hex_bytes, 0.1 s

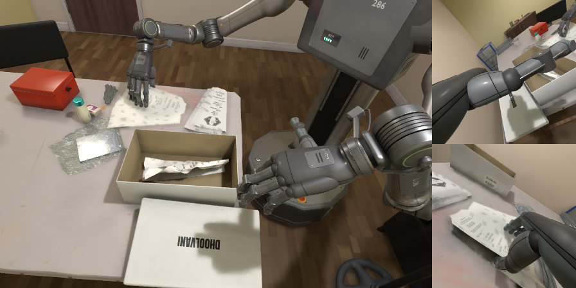R -230 624 826, 6 100 -7, -16 -6 -99, 79, tips 18 25 148, 25 122 149, 4 122 149, -15 122 144, -33 118 125. L 151 433 266, -17 99 0, 99 17 1, 83, tips 146 -24 50, 25 -124 148, 5 -125 149, -15 -125 145, -32 -83 130. Camera 1367, 5 74 67, 100 -7 0

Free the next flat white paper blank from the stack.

8017FE80584E80780450680080080080080080080080080080080080080080080080080080080080080046D800800800800800800800800800800800800800800800
